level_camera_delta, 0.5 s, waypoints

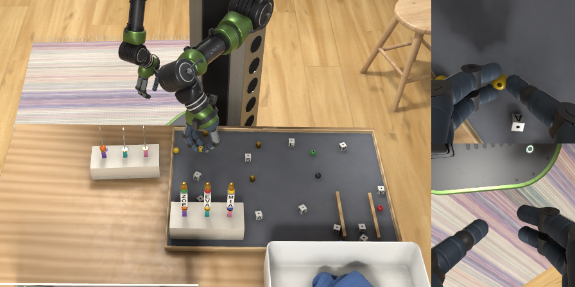R -208 1554 1721, -1 100 0, -62 0 -78, 27, tips 0 -23 145, 12 22 147, -12 22 147. L -10 1235 1145, 0 100 0, 89 0 -46, 4, tips 0 11 145, 12 -10 147, -12 -11 146. Base. Camera 2102, 2 73 68, 100 -2 0

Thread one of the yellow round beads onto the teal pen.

R500500500500500500499t500500500i500500500m500500500 L461394491501526500496t500495497i500505498m500505498 B500500500
